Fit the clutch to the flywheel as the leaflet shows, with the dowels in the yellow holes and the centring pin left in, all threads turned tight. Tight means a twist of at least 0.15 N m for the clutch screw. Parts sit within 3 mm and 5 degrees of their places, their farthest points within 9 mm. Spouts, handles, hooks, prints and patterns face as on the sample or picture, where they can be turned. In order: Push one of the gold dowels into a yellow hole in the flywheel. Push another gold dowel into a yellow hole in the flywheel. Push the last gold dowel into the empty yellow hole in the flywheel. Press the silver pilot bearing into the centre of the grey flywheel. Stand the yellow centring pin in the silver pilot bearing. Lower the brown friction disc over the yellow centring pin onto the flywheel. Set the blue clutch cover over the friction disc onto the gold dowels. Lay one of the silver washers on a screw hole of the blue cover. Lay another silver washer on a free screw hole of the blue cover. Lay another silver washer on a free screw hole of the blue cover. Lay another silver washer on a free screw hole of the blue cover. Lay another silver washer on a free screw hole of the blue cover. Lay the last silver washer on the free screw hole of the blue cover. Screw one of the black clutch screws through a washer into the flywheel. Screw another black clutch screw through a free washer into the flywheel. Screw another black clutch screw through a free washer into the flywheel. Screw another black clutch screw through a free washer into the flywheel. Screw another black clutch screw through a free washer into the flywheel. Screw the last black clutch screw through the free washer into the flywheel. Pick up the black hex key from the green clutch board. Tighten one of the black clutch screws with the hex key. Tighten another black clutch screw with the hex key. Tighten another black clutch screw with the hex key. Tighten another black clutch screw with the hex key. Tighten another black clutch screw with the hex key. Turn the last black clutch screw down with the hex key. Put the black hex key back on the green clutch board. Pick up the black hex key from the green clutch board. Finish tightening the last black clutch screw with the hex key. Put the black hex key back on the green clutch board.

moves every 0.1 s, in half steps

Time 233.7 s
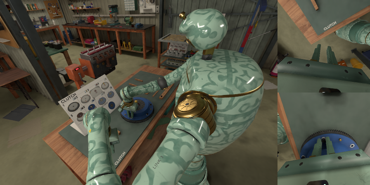C536 R474671418501600501406501535016e534625453 L457633332499600501597501523021e485581264

R496498480
R513498502
R525500526
R519500531
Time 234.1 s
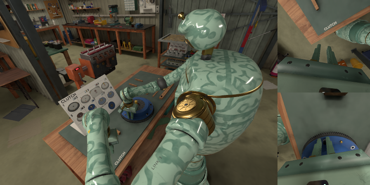C536 R474671418500600501406500535016e535626454 L456633332499600501597500523021e485581264

R504500520
R490500498
R478500474
R481500469
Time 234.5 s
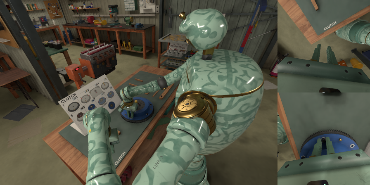C536 R474671418501600501406501535016e534625453 L457633332499600501597501523021e485581264

R496498480
R511498501
R525500526
R519498531
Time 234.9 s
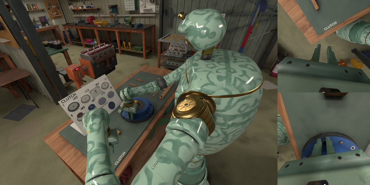C536 R474671418500600501406500535015e535626454 L456633332499600501597500523021e485581264

R504500520
R490500498e493500485
R478500474
R481500469
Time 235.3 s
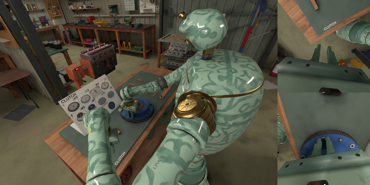C536 R474672418501600501406501535016e534625453 L457633332499600501597501523021e485582265

R496498480
R513498502
R525500526
R519500531
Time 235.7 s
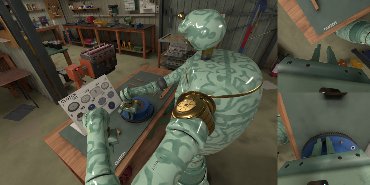C536 R474671418500600501406500535015e535626454 L456633332499600501597500523021e485582264

R504500520
R490500498
R478500474
R481500469
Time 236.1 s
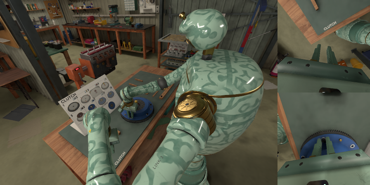C536 R474672418501600501406501535016e534625453 L457633332499600501597501523021e485582265

R496498480
R511498501
R525500526
R519500531
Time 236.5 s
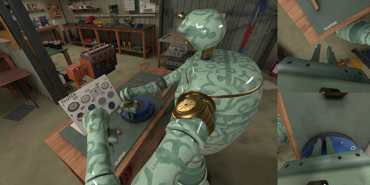C536 R474672418500600501406500535016e535626454 L456633332499600501597500523021e485582264

R505500522
R489500499
R477500475
R481500469
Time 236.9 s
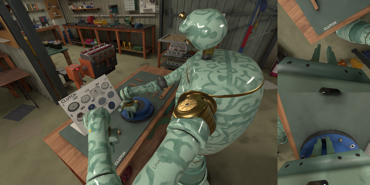C536 R474672419501600501406500535016e534625453 L457633332499600501597501523021e485582265

R496500480
R511500501
R523500525e524514522
R519498531
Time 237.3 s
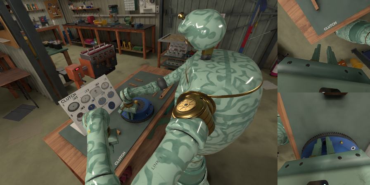C536 R474672418500600501406500535015e536626453 L456633332499600501597500523021e485582264

R505500522
R489500499
R477500475
R481498469
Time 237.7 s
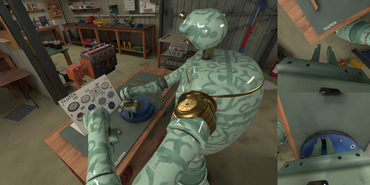C536 R474672418501600501406501535016e535626452 L457633332499600501597501523021e485581264

R496498480
R511498501
R526500525
R519500531
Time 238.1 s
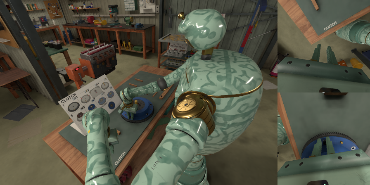C536 R474672417500600501406500535016e536626453 L456633332499600501597500523021e486581264

R505502525
R491500502
R478498477
R481500469
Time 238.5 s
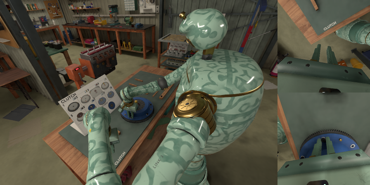C536 R474672420501600501406500535016e535625453 L457633332499600501597501523021e485581265

R494500474
R507498496
R521500522
R522500529
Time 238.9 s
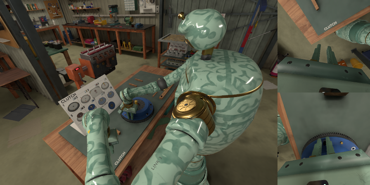C536 R474672417500600501406500535015e535626453 L456633332499600501597500523021e486581264

R515500518
hold
hold
hold
